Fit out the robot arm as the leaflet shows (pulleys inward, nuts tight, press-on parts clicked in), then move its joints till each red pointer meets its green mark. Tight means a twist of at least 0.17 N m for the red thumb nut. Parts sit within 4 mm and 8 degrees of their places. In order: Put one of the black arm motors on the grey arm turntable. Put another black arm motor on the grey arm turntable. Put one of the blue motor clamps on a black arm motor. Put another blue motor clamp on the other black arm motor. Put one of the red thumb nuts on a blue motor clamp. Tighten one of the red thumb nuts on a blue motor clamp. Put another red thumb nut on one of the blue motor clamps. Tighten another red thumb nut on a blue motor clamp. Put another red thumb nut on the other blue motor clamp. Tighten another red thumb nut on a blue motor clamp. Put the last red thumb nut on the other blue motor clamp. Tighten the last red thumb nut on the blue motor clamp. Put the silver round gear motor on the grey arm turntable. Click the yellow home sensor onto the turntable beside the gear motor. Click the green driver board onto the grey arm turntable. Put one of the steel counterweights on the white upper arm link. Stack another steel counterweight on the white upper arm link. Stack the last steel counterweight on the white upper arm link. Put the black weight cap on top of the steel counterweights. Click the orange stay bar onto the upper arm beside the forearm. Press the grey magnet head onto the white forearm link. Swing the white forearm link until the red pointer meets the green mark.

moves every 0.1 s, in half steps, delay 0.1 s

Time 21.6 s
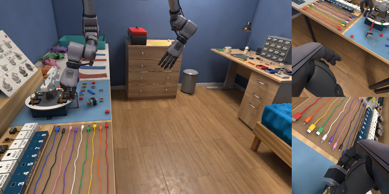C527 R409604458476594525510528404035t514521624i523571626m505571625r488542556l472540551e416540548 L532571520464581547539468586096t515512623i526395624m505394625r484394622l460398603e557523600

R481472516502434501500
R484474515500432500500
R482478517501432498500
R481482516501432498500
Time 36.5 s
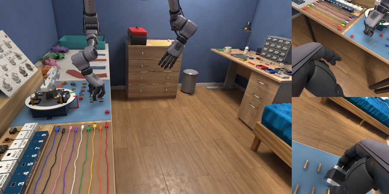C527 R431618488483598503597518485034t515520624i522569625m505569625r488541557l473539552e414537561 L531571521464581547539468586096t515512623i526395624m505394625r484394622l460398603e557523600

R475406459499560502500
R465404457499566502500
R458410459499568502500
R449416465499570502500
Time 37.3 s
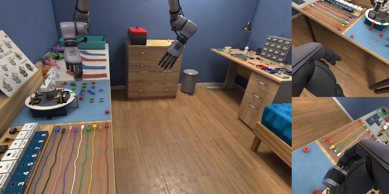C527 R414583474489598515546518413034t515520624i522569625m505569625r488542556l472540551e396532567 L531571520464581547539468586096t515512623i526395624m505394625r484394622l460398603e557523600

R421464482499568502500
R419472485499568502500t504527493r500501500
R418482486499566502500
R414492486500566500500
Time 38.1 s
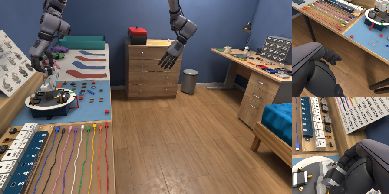C527 R375575466508598516444518419034t516520624i522569625m505568625r488543556l472540551e357512556 L531571520464581547539468586096t515512623i526395624m505394625r484394622l460398603e557523600

R417536471497568500500
R435552470497568500500
R454568471497568500500
R485572476497556500500
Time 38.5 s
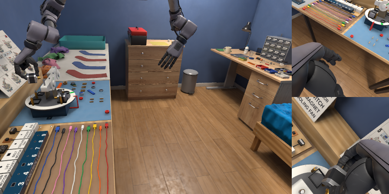C527 R359585460515598509411518458034t516520624i522569625m505568625r488543556l472540551e357515547 L531571521464581547539468586096t515512623i526395624m505394625r484394622l460398603e557523600

R506570485497540500500
R512560494499520502500
R508554496
R504546498
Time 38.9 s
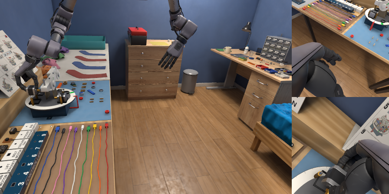C527 R358598457517599504403517481034t516520624i522569625m505568625r488543556l472540551e373529541 L532571520464581547539468586096t515512623i526395624m505394625r484394622l460398603e557523600

R503538500
R502522501
R500506500t501527492
R498498499
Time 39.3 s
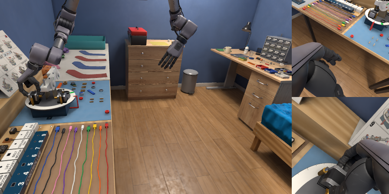C527 R359606457516599504403517481034t516520624i522569625m505568625r488543556l472540551e379532539 L532571521464581547539468586096t515512623i526395624m505394625r484394622l460398603e557523600

hold
R500500500
R496504499501496496500
R494506498500494493500
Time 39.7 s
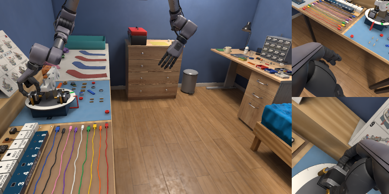C527 R359607457517599504403517481034t515520624i522568625m505568625r488543556l472540551e379532539 L532571520464581547539468586096t515512623i526395624m505394625r484394622l460398603e557523600

R494502498499496494500
hold
R500502500
R500506500
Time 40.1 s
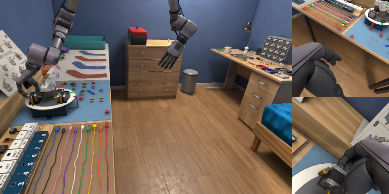C527 R358608456520598504404520478034t515520624i522568625m505568625r488543556l472540551e377531539 L531571520464581547539468586096t515512623i526395624m505394625r484394622l460398603e557523600

R500508500
R500508500
R500508500
R498508499
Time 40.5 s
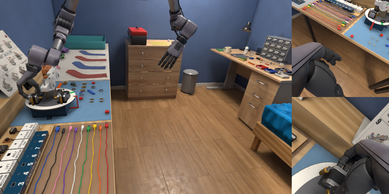C527 R358610457520598504404520479034t515520624i522568625m505568625r488543556l472540551e378531539 L532571520464581547539468586096t515512623i526395624m505394625r484394622l460398603e557523600

R498504499t504528493i499487497
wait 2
R500502500t501515497i500494498m500493497
Rt499500500i500500499m500499500
Ri500501500m500501500
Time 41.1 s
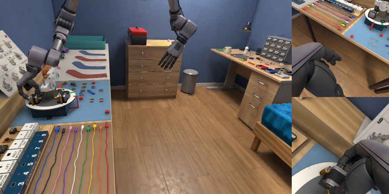C527 R358610456520598504405521478034t515519624i522568625m505568625r488543556l472540551e379532538 L531571520464581547539468586096t515512623i526395624m505394625r484394622l460398603e557523600

Rt500499500
Ri500501500m500501500
Rt500499500i500501500m500501500
Rt500496500i501506500m500506500
Ri501507500m500508500r500498504l500499504
Rt501497500r500497506l501498505
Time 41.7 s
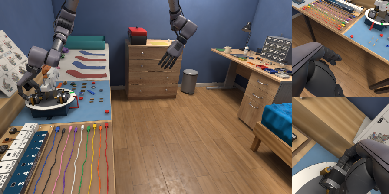C527 R358611456520598504404520479043t514515624i523573625m505573625r488543556l472540551e379532538 L531571520464581547539468586096t515512623i526395624m505394625r484394622l460398603e557523600

Rm500503500r500497507l501498506
R500490500t500501500r500499506l500499504
R500470500t500502500l500500503
R500448500t500503500
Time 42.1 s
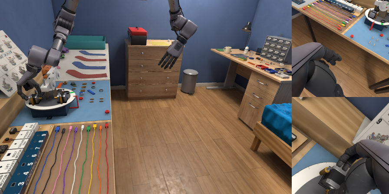C527 R358609457520598504404520479049t515513624i523577625m505577625r489540564l473538558e379532539 L532571520464581547539468586096t515512623i526395624m505394625r484394622l460398603e557523600

R500434500r500500501
R500436500r500500501
R500448500
R500464500
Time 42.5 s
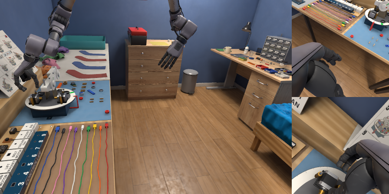C527 R358596457520598504404520479046t515516624i523577625m505577625r489540566l473538559e371527541 L531571520464581547539468586096t515512623i526395624m505394625r484394622l460398603e557523600

hold
R500498500
hold
hold
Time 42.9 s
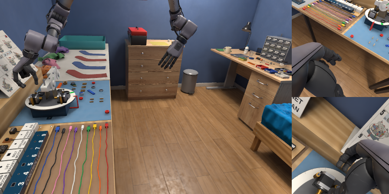C527 R358593457520598504404520479046t515516624i523577625m505577625r489540566l473538559e368525542 L531571520464581547539468586096t515512623i526395624m505394625r484394622l460398603e557523600

Ri500502501m500499500
Rt500494501i501508502m500489495
Rt500484501i502517502m500474480
Rt500476499i502520500m500469460
Rt500478498i502519498m500480461
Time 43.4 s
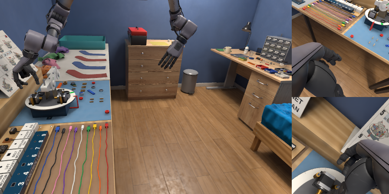C527 R358593457520598504404520479053t515506626i524590627m505558613r489540566l473538559e368525542 L531571520464581547539468586096t515512623i526395624m505394625r484394622l460398603e557523600

Rm500493472
hold
Rm500499494
Rm500499497
